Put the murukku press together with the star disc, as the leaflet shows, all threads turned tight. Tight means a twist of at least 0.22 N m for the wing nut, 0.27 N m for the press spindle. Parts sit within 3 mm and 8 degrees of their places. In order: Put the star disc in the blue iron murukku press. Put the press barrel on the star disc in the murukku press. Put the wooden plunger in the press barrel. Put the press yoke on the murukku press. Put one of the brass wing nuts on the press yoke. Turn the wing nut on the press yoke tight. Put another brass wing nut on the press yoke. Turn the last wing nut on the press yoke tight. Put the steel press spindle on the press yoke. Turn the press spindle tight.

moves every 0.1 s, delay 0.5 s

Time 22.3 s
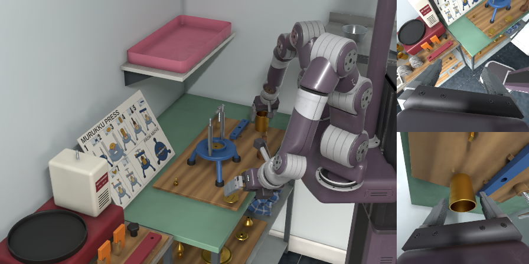C530 R566801792490589544403500478076e581692728 L529732564459573554591527532094e577630557

R500499499500500500460
R500500499500500500490
R500497499500500500490
R501487497500500500490
R501474493
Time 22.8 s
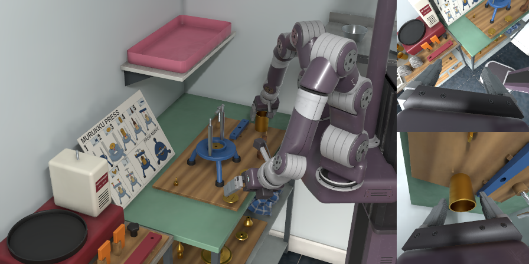C530 R566801792490589544403500478057e581692728 L529732564459573554591527532094e577630557

R503468477500499500500
R503465462
R497467455499497501500
R489470454497495502500
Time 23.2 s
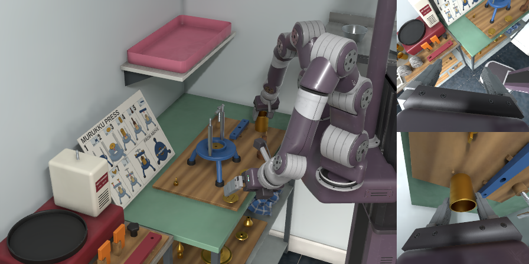C530 R566799791490589544403500478057e581690728 L529732564459573554591527532094e577630557

R482473454496494503500
R479475455497493503500
R478476454497491502500
R478478452497489502500
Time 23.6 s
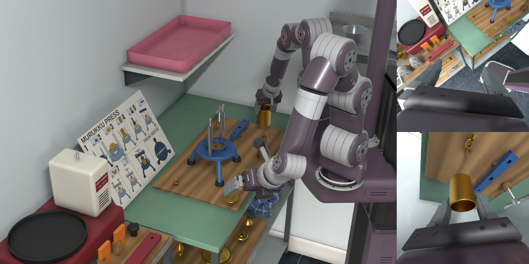C530 R566785778488589544403499475057e583676715 L530732564459573554591527532094e577630557

R477481451498487502500
R476484449498485502500
R475488448499482501500
R475493449501480500500
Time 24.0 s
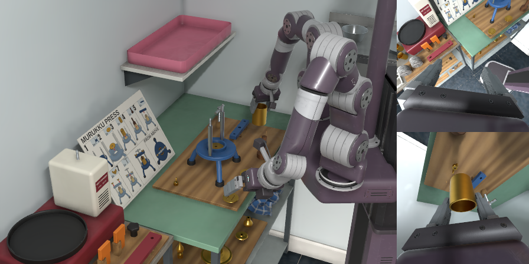C530 R557773755480591537407495464057e582662703 L529732564459573554591527532094e577630557

R474495451503477500500
R473497451504475500500e482490492 Le500501500
R468499454505475501500e476494494
R464503460504477500500e467499498 Le498500498
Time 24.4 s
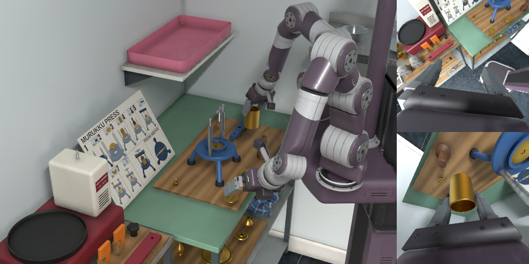C530 R548768736472591530416493446057e581653693 L529732564459573554591527532094e577630557

R457501480502484500500
R454500500501491500500
R462499509
R474498510
